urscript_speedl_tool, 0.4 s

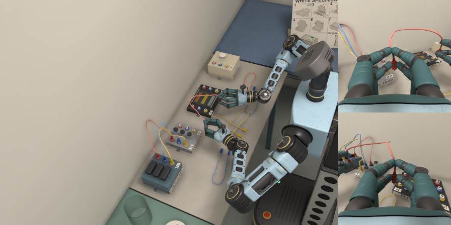R 75 1461 1258, -100 0 5, 5 0 100, 0, tips 18 -4 132, 19 8 131, -19 10 130, -19 -11 130. L -4 1461 1105, -63 0 78, 78 -1 63, 0, tips 18 0 129, 19 -12 130, -19 -11 130, -19 10 130. Base. Camera 1615, -10 77 63, 99 13 0

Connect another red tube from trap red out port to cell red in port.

speedl(in_tool([-0.022, 0.038, 0.128, 0.00, 0.00, 0.00]), a=5) # right
rq_move(254) # right
set_thumb([0.000, 0.000, 0.000]) # right
set_index([0.000, 0.000, 0.000]) # right
set_middle([0.000, 0.000, 0.000]) # right
set_ring([0.000, 0.000, 0.000]) # right
speedl(in_tool([-0.029, -0.014, 0.160, 0.68, -0.27, -0.38]), a=5) # left
rq_move(255) # left
set_thumb([0.000, 0.000, 0.000]) # left
set_index([0.000, 0.000, 0.000]) # left
set_middle([0.000, 0.000, 0.000]) # left
set_ring([0.000, 0.000, 0.000]) # left
set_base([0.000, 0.000, 0.000])
